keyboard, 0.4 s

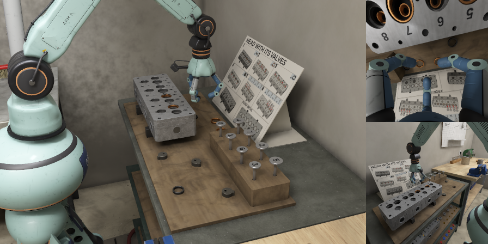R 42 548 1249, -2 100 0, 46 1 89, 47, tips 0 -32 132, 27 16 132, -28 16 132. Base. Camera 681, -2 45 89, 100 4 0

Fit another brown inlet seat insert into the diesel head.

> d57 f58 s22 e8
